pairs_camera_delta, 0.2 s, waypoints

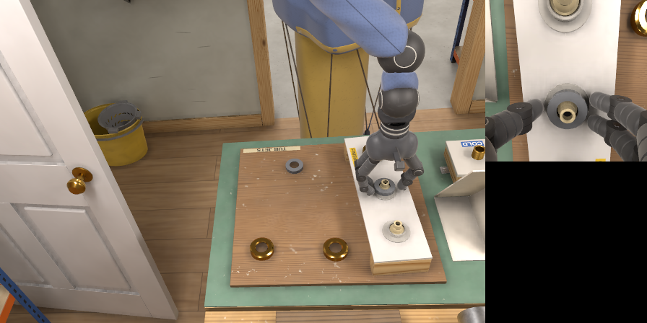R 349 54 1153, 12 69 72, -99 3 13, 55, tips 0 -39 177, 15 38 178, -15 38 178. Base. Camera 1880, -13 -69 -71

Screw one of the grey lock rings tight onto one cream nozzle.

position x=+1 y=-1 z=+0 rotation rx=-2.8 ry=-16.4 rz=-17.6 grip=+1 thumb thumb_x=+0 thumb_y=+0 thumb_z=+0 index index_x=+0 index_y=-1 index_z=+0 middle middle_x=+0 middle_y=+0 middle_z=+0 | base forward=+0 left=+0 turn_left=+0.0
